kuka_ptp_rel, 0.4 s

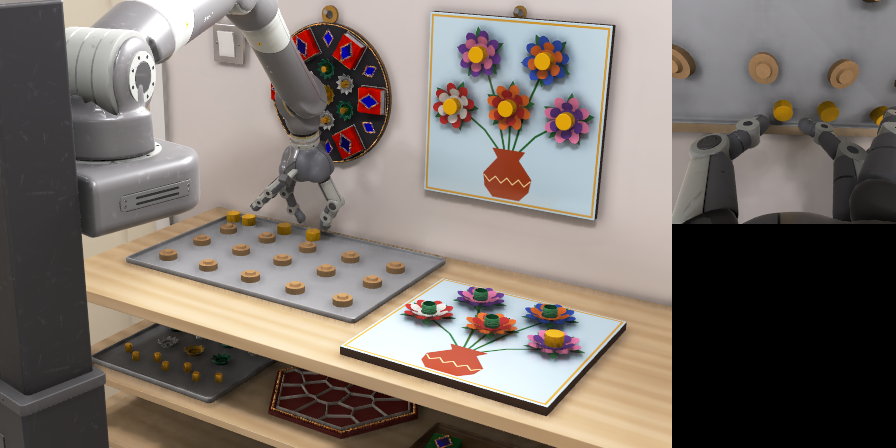R joints -24 71 -3 64 -4 37 -93, 749 290 857, 21 10 -97, -22 97 5, 39, tips 0 -32 176, 30 125 157, 0 30 178, -30 125 157. Torso joints 902. Base. Camera -680 -1134 1527, 69 65 -32, 69 -72 1

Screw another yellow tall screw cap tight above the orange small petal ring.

PTP_REL {A1 0.11, A2 2.46, A3 0.21, A4 -1.71, A5 0.02, A6 -0.90, A7 0.41}
GRIP(38.8)
